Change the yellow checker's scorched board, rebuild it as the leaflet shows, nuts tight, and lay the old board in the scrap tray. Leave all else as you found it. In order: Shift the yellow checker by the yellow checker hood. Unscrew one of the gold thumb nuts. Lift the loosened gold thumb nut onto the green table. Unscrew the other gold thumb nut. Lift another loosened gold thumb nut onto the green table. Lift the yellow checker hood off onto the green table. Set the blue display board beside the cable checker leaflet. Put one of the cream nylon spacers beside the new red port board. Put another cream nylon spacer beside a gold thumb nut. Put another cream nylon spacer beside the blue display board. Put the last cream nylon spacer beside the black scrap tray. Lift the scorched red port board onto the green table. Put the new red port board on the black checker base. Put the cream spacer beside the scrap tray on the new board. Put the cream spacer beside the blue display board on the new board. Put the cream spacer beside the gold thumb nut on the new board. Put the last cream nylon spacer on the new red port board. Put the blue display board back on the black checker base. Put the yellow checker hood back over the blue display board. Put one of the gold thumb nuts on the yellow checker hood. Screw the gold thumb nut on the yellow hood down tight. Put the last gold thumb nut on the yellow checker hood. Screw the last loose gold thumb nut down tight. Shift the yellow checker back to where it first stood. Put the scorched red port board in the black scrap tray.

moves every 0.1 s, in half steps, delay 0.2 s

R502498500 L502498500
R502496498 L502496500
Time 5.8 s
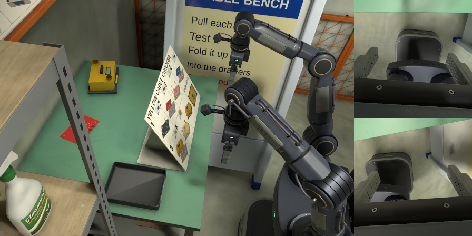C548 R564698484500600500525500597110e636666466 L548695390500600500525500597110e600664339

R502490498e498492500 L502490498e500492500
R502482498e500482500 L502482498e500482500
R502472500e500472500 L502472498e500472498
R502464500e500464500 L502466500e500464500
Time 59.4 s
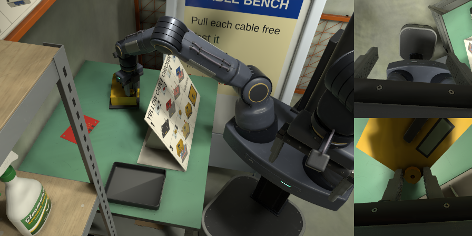C548 R459730487500600500588500548032e499627437 L564623320500600500425500566110e633592344

R502498499501614502500
R503498501501616502500
R503498501500616500500e488528475
R503498501500614500500
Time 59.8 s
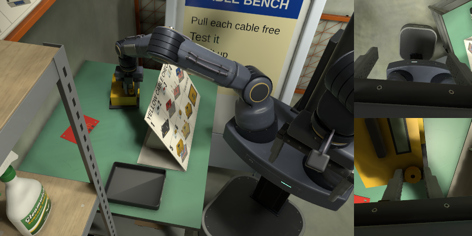C548 R459730487500600500595500468032e497631431 L564623320500600500425500566110e633592344

R502498499501614502500
R504498500501618502500e491528477
R504500500500616500500
R503498501500614500500
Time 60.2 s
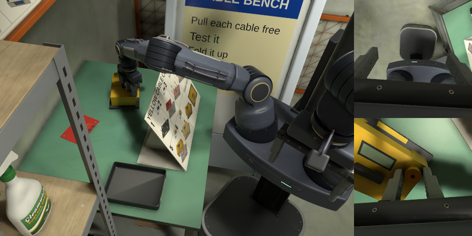C548 R459730487500600500539500408032e494637426 L564623320500600500425500566110e633592344

R500498500501608502500e492526484
R502498499500570500500
R502498499500526500500
R503498501
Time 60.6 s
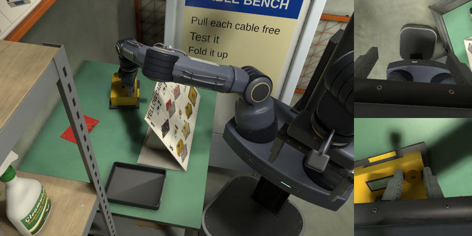C548 R459730487500600501473500404032e493642423 L564623320500600500425500566110e633592344

R503498501500500500468
hold
hold
hold
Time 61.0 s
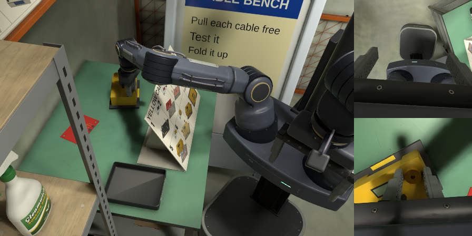C548 R459730487500600500468500405028e493642423 L564623320500600500425500566110e633592344

hold
hold
R504498500500492500500
R504498500500454500500
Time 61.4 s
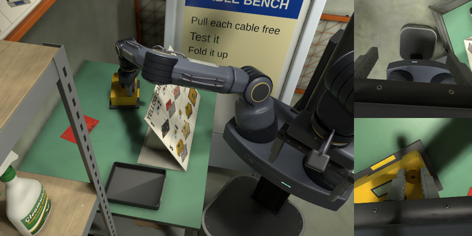C548 R459730487500600500469500405023e493642423 L564623320500600500425500566110e633592344

R504498500500410500500e505482511
R504498498500388500500
R504498498498386501500
R504498498498384501500e508474521
